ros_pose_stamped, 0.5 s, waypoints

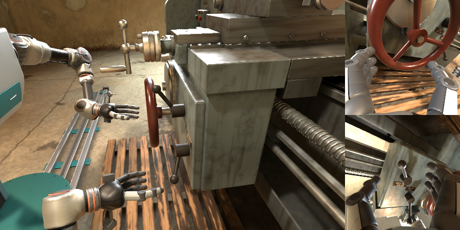R 560 -203 504, 92 34 -21, -39 81 -43, 97, tips 0 -58 145, 23 57 147, 0 57 147, -23 57 147. L 502 217 527, 94 -33 -9, -29 -91 29, 111, tips 0 65 145, 23 -64 147, 0 -64 147, -23 -64 147. Camera 572 -659 989, 12 87 -48, 99 -15 -2
right_pose: {position: {x: 0.5597, y: -0.2032, z: 0.5042}, orientation: {x: -0.304, y: 0.715, z: -0.032, w: 0.629}}
right_gripper: {position: 0.0970}
right_thumb: {thumb_x: 0.0000, thumb_y: -0.0575, thumb_z: 0.1449}
right_index: {index_x: 0.0230, index_y: 0.0572, index_z: 0.1469}
right_middle: {middle_x: 0.0000, middle_y: 0.0572, middle_z: 0.1469}
right_ring: {ring_x: -0.0230, ring_y: 0.0572, ring_z: 0.1469}
left_pose: {position: {x: 0.5016, y: 0.2171, z: 0.5269}, orientation: {x: 0.737, y: -0.014, z: 0.642, w: 0.210}}
left_gripper: {position: 0.1111}
left_thumb: {thumb_x: 0.0000, thumb_y: 0.0651, thumb_z: 0.1451}
left_index: {index_x: 0.0230, index_y: -0.0638, index_z: 0.1467}
left_middle: {middle_x: 0.0000, middle_y: -0.0638, middle_z: 0.1467}
left_ring: {ring_x: -0.0230, ring_y: -0.0638, ring_z: 0.1467}

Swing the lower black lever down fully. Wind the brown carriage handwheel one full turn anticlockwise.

right_pose: {position: {x: 0.6116, y: -0.1862, z: 0.4924}, orientation: {x: -0.376, y: 0.681, z: -0.096, w: 0.621}}
right_gripper: {position: 0.0641}
right_thumb: {thumb_x: 0.0000, thumb_y: -0.0442, thumb_z: 0.1450}
right_index: {index_x: 0.0230, index_y: 0.0359, index_z: 0.1469}
right_middle: {middle_x: 0.0000, middle_y: 0.0358, middle_z: 0.1469}
right_ring: {ring_x: -0.0230, ring_y: 0.0358, ring_z: 0.1469}
left_pose: {position: {x: 0.5267, y: 0.2577, z: 0.5277}, orientation: {x: 0.716, y: 0.063, z: 0.680, w: 0.143}}
left_gripper: {position: 0.0759}
left_thumb: {thumb_x: 0.0000, thumb_y: 0.0522, thumb_z: 0.1452}
left_index: {index_x: 0.0230, index_y: -0.0405, index_z: 0.1466}
left_middle: {middle_x: 0.0000, middle_y: -0.0405, middle_z: 0.1466}
left_ring: {ring_x: -0.0230, ring_y: -0.0405, ring_z: 0.1466}
